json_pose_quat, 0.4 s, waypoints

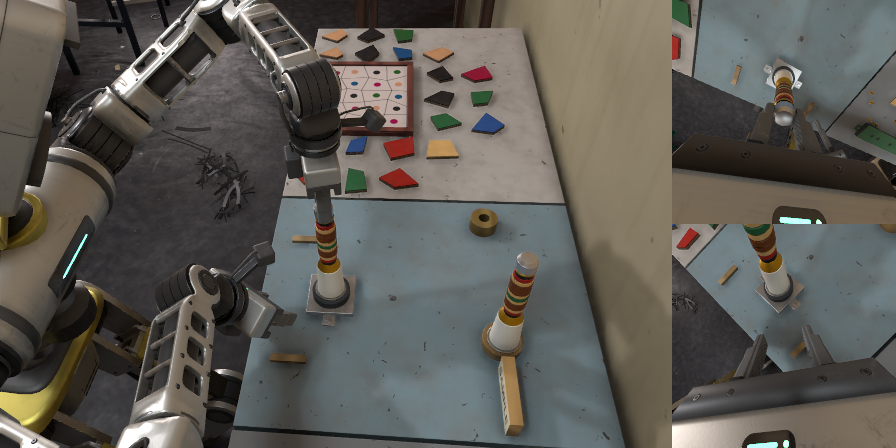R 345 52 116, 31 48 -82, 84 -54 0, 50. L 415 161 234, 0 -1 -100, 26 -96 1, 28. Base. Camera 535 -427 848, -12 66 -74, 99 11 -5
{"right": {"position": [0.345, 0.052, 0.116], "rotation": [0.143, -0.837, -0.456, -0.265], "gripper": 0.050}, "left": {"position": [0.415, 0.161, 0.234], "rotation": [0.003, 0.991, 0.133, 0.000], "gripper": 0.028}, "base": [0.000, 0.000, 0.000]}

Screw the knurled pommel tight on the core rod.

{"left": {"position": [0.415, 0.161, 0.233], "rotation": [0.000, 0.950, -0.314, 0.002], "gripper": 0.022}}
